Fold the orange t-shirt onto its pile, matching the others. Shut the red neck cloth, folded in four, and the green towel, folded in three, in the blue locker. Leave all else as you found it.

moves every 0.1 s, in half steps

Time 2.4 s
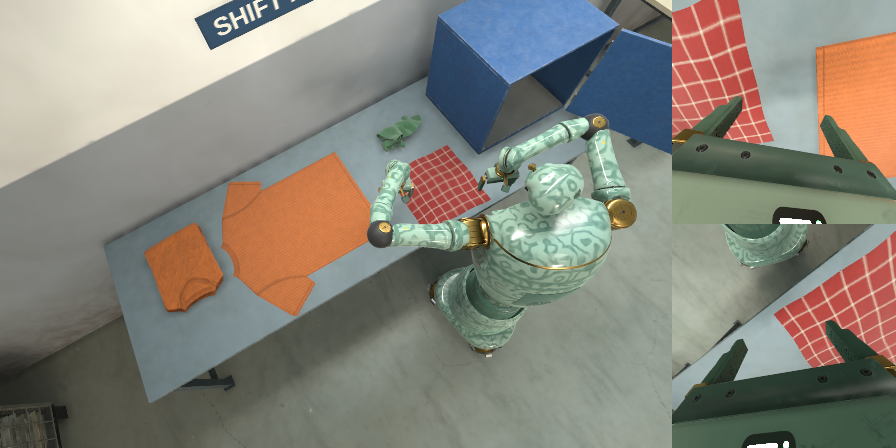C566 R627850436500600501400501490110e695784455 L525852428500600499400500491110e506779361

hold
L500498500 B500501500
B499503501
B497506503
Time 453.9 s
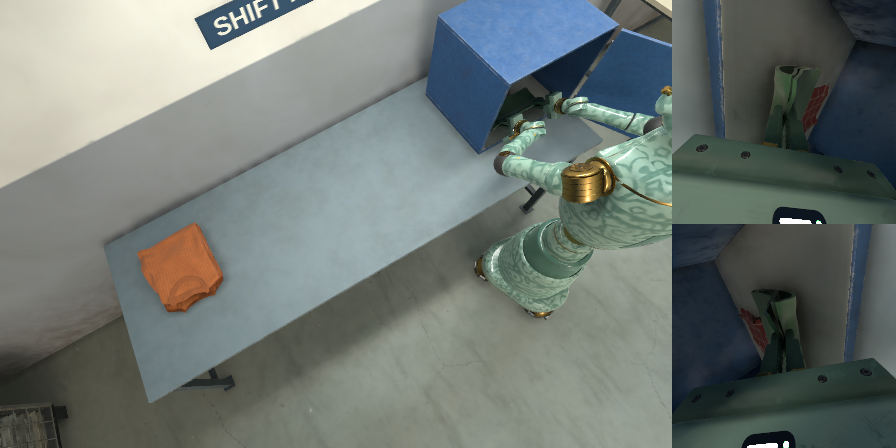C566 R698869552456562565530578446007e778820473 L656869529467562571470422555007e628810439

R513520475 L513520475
R513518475 L513520475
R512514479 L510514478
R509510484 L507510484
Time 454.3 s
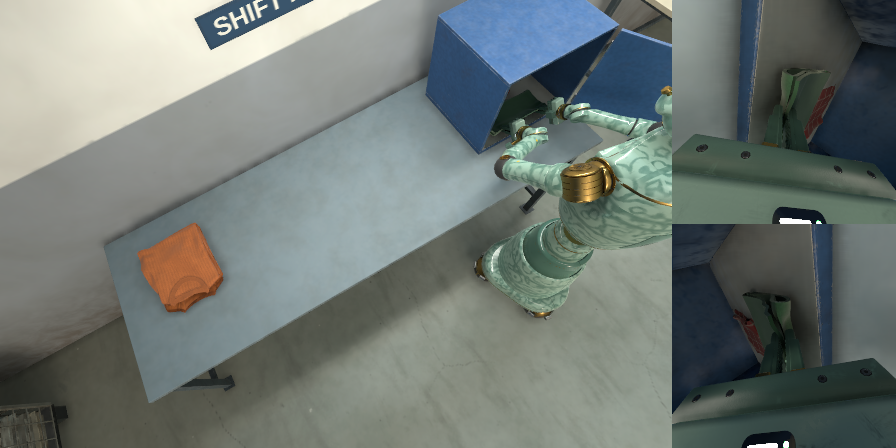C566 R700873548456562565530578446007e781822469 L658873524467562571470422554007e629813436

R505506489 L504506491
L502502496
L501500498
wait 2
R499500502
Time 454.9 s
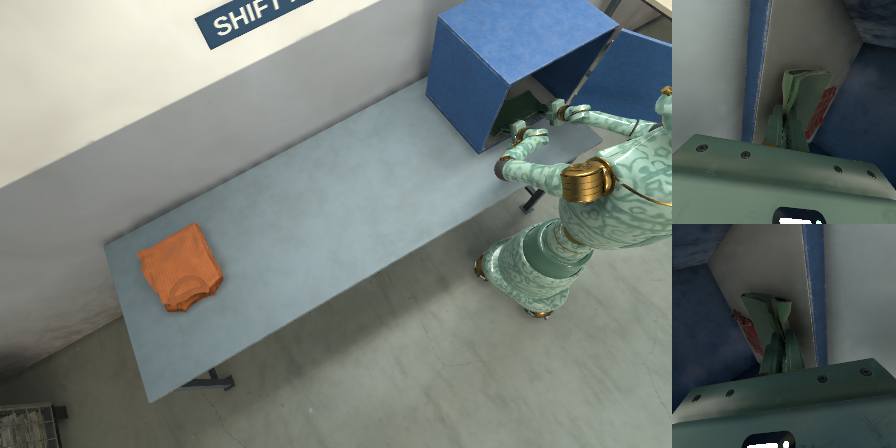C566 R701874546456562565530579446007e781823468 L659874523467562571470422554007e629814435

R499500502500500500505 L499498502500502500506
R499498502
R499496502500500500507 L497498501500500500506
L499498502
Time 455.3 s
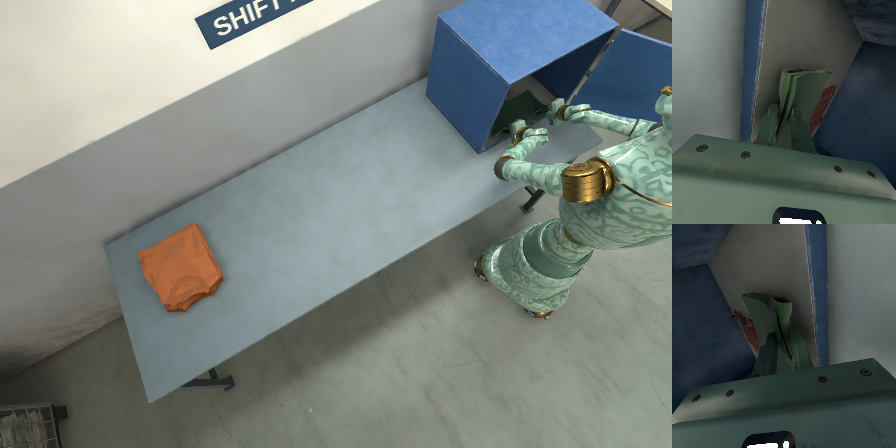C566 R701873547456562565530579446019e781823468 L659873524468562571470422555018e629814436

L500500500500500500503
R499498497 L501500498
R501496494500502500503 L502500495
R505496489 L506498487
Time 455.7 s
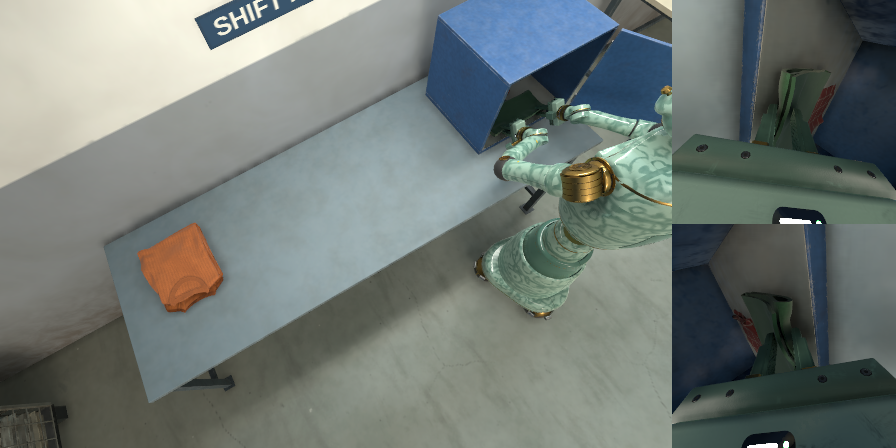C566 R701873546457562566530578446022e781823468 L659873523468562572470422554021e629814435

R509496484 L510498483500500500504e495500496
R511494481 L509496480
R511494481 L512496479
R512492479 L510494478
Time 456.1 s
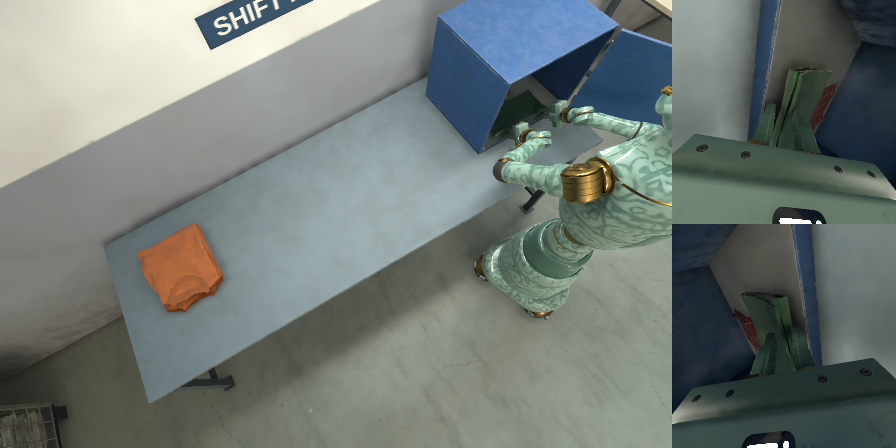C566 R703872543457562566530578446022e784824466 L661872520468562572471421554025e628814434

R513492477500498500503 L512492479
R513490477 L513488477
R513488475 L513486475
R513482477 L513484475
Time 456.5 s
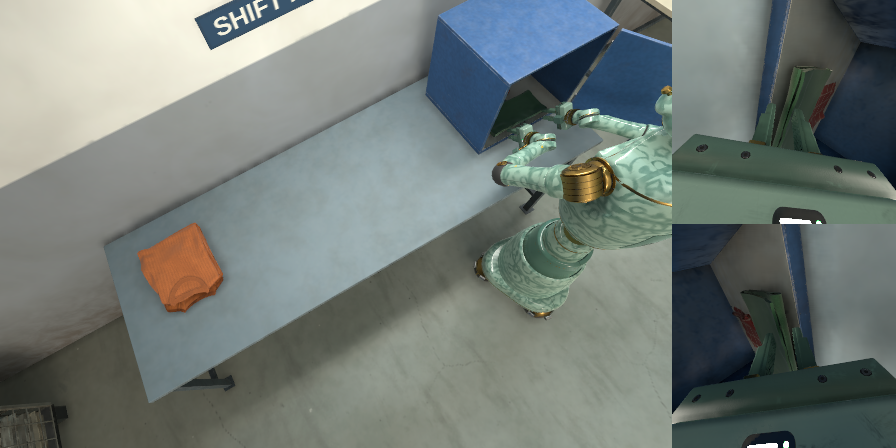C566 R705870538456562565530578446025e789825463 L664870515468562572470422554025e627816431

R510478478 L512478479
R510472478 L509472480
R510466478 L509466480
R507460479 L509460480e492500494
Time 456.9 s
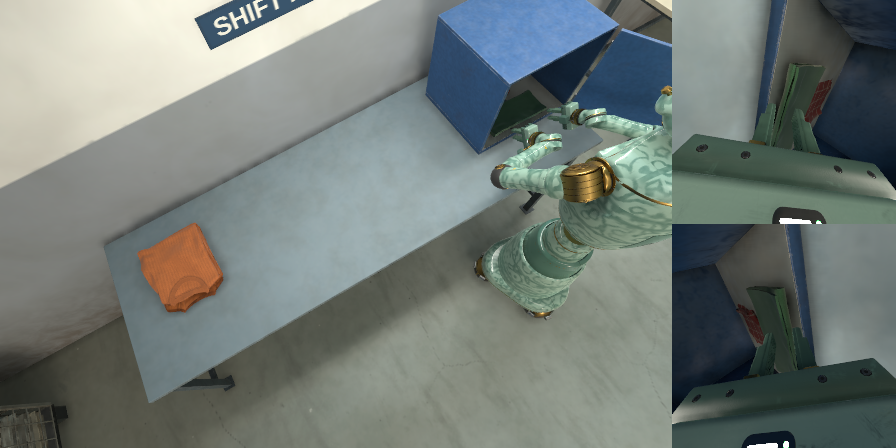C566 R708863533456562565530578446025e794825461 L666863509468562572470422555025e626817429

R506454481 L507454479e491498496
R506450481 L506450481
R506450483 L506452483
R503468488 L504468491
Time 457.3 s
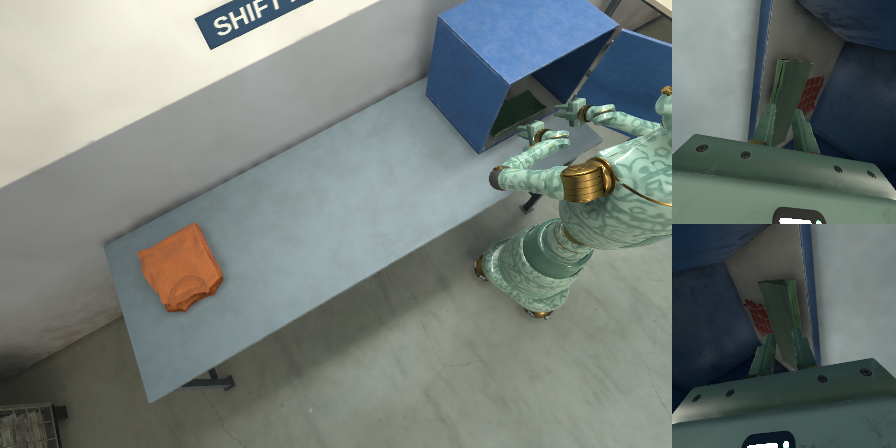C566 R709854529456562565530578446025e798824460 L667854506468562572470422554025e624817427

hold
L500498500
hold
hold
hold
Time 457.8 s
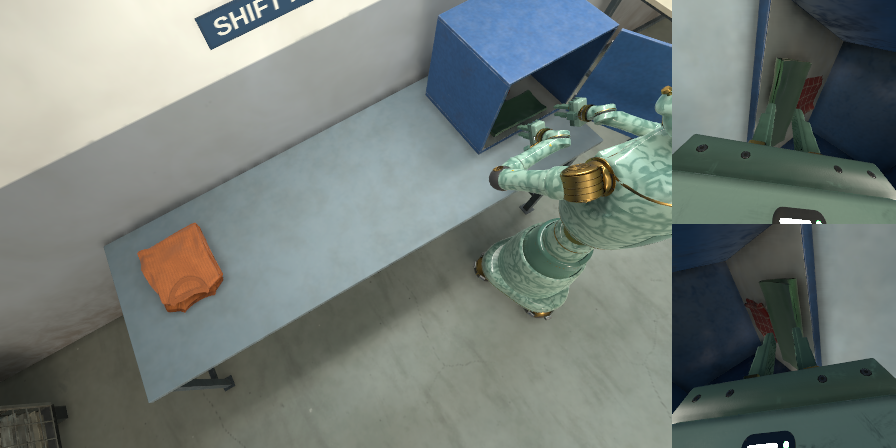C566 R709853529456562565530578446025e798824460 L667853506468562572470421554025e624817427

B499499500
B497497500
B493494500
B489490500
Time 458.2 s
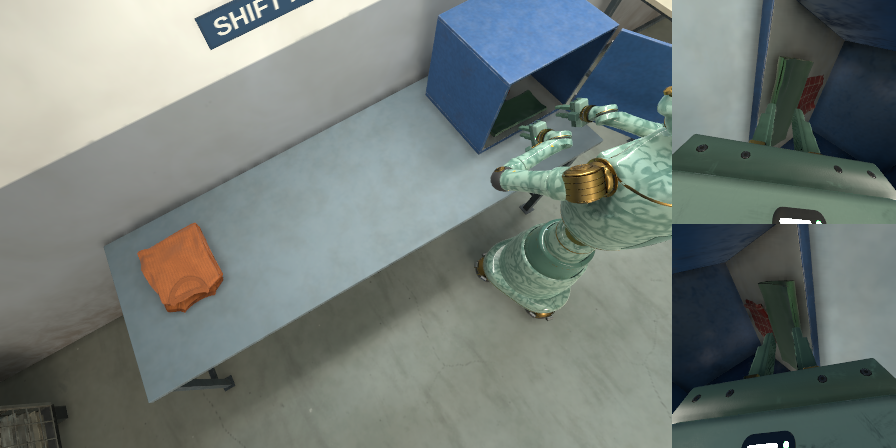C566 R711853528457562565530578446025e800824459 L669853505468562572470422554025e626817426

B485487500
R503498499 B481484500
B477481500
B474478500
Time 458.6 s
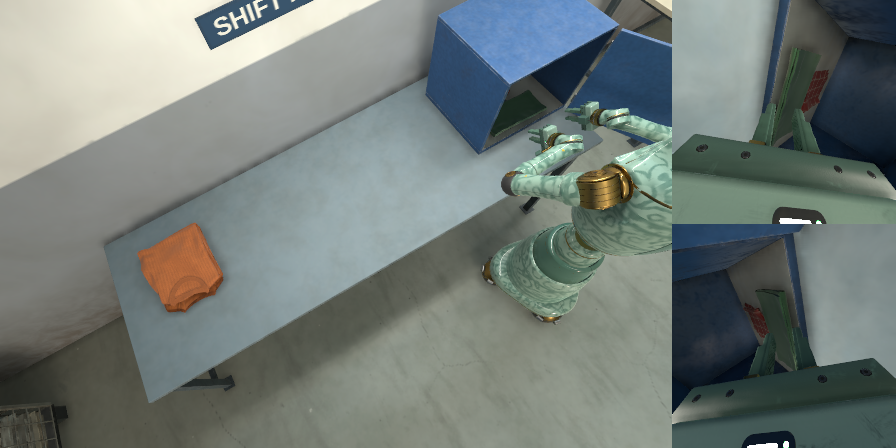C566 R721853521457562565530578446025e808823454 L679853498468562572470422554025e634817421

B471476500
B468473499
B466471499
B464469500
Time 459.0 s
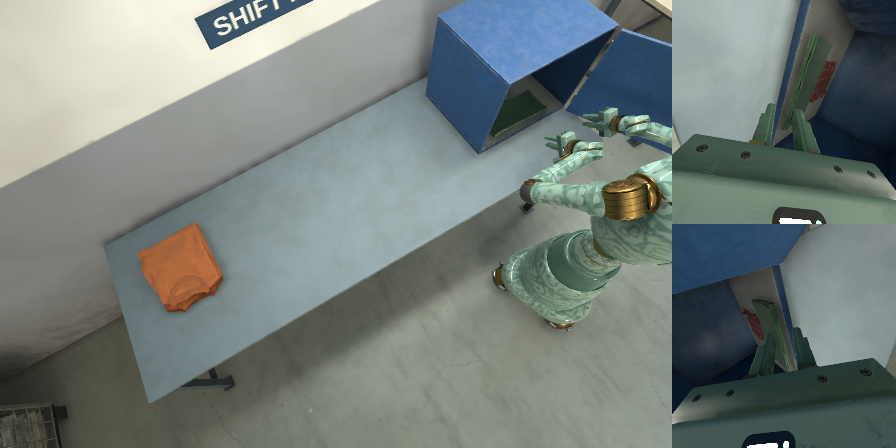C566 R737853512457562565530578446025e823823444 L695853489468562572470421554025e649817411

B462468500
B461467500
B460465500
B459464500
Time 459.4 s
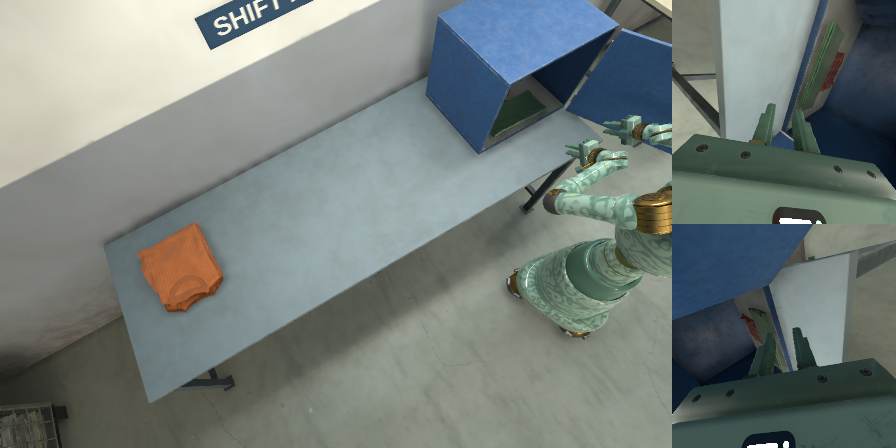C566 R756853500457562565530578446025e842823433 L714853477468562572470421554025e668817400

B459465499
B458465499
B459466500
B461466500
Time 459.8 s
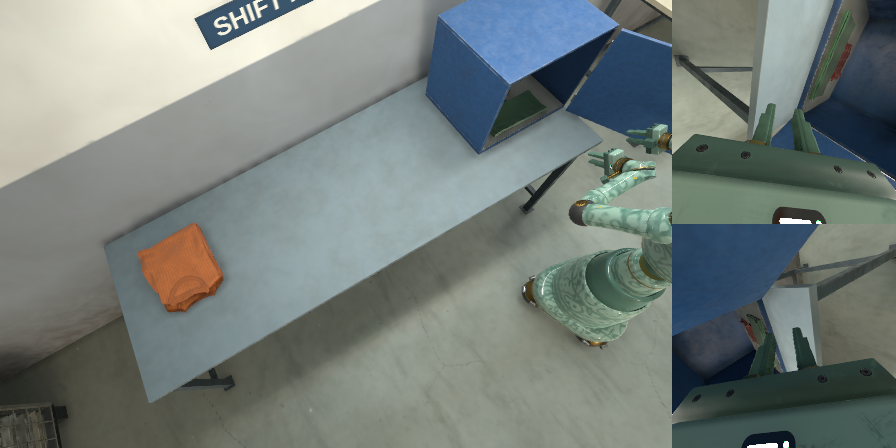C566 R775852488457562566530579446025e861823420 L734853464468562572470421554025e687818388

B462467500
B463469500
B465470499
B469473499
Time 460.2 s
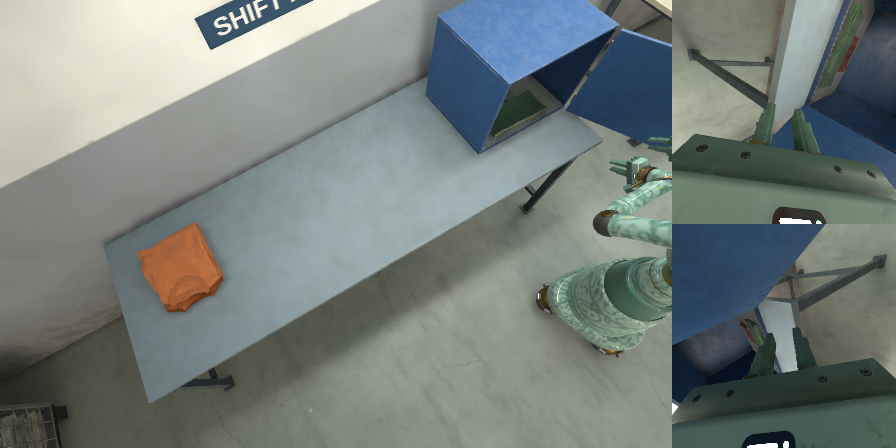C566 R791852478457562566530579446025e879823409 L749852455468562572470421554025e705818377

B471475500
B474478500
B476480500
B481484500
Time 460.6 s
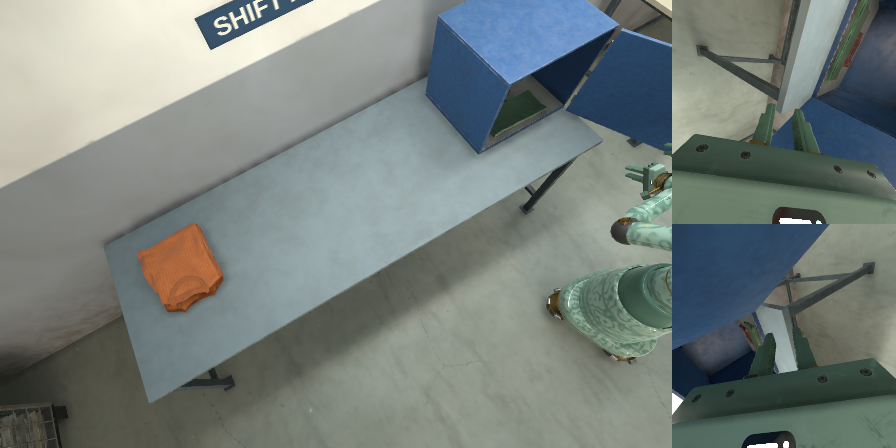C566 R805852469457562566530579446025e892823401 L763852446468562572470421554025e718818369

B485487500
B488490500
B492493500
hold
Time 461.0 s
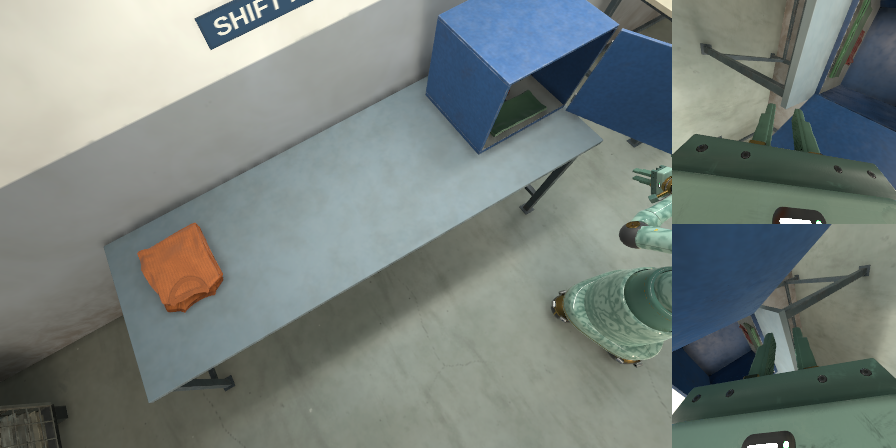C566 R810852466457562566530579446025e898823398 L768852443468562572470421554025e724818365

hold
hold
R511498494500500500497 L486500496
R530494487500502500495 L474500488
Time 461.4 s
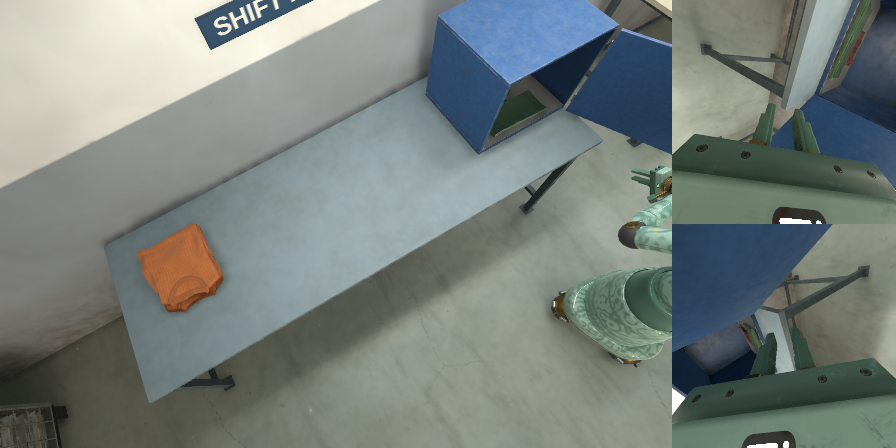C566 R812852466457562566530578446020e899823397 L766853443468562572470422554025e723817365

R549492478501504498500 L455502482497498501500
R564490476502506496496 L437502478496496500500
R575488475502506496500 L426504475496496500500
R576484477501506498497 L423504472496496500500e442474467
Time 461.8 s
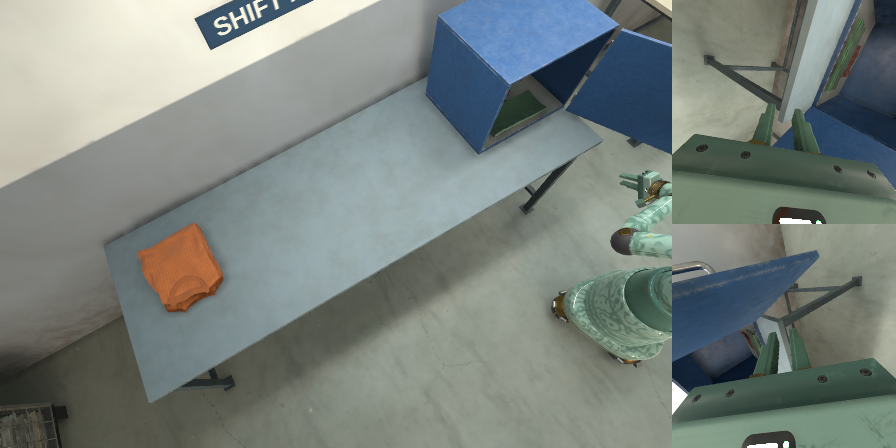C566 R826850461461562568529578445013e910820392 L753854438466564569469423556025e714815358

R575482485501508498500 L419506470495496502500e441470465
R567482497502506496497 L419506470495496502500e445468462
R559482509503500497500 L420508468496496500500e446466458
R553480518503492499500 L421508466496496498500
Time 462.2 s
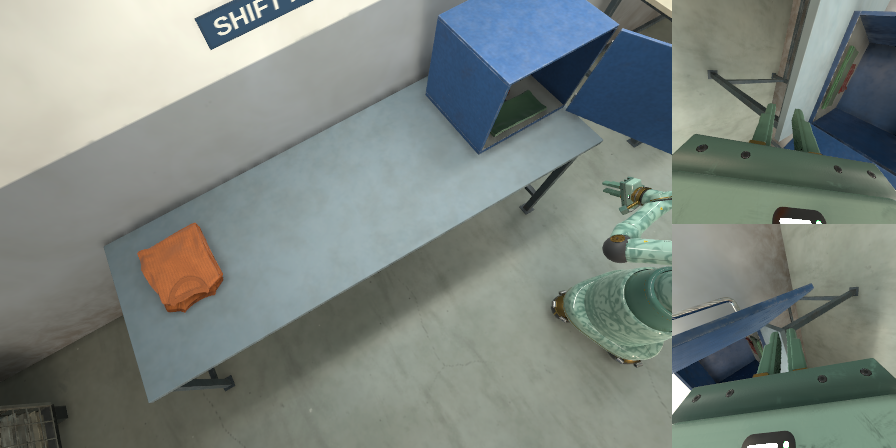C566 R838847461463562570529579445010e923812389 L737855432464566566468425558025e702808350

R549478522504486502500 L423510465495496498500
R548476524503482503497 L421510466495498498500
R547476521503480503500 L421512466496498498500
R546474521504478502495 L423512465496498498500
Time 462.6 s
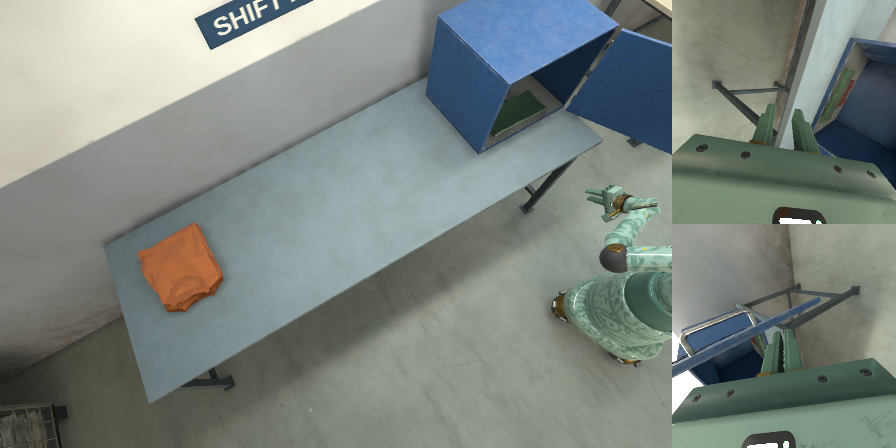C566 R850841466453559565534581452000e934797391 L719858424464569563466427560025e692800340

R545472522505478502500 L422510463496498498500
R542470523505478504500 L423510461495498498500
R538472524503476503500 L426510460495498498500
R534472526503476503500 L428508461496498498500e476452461
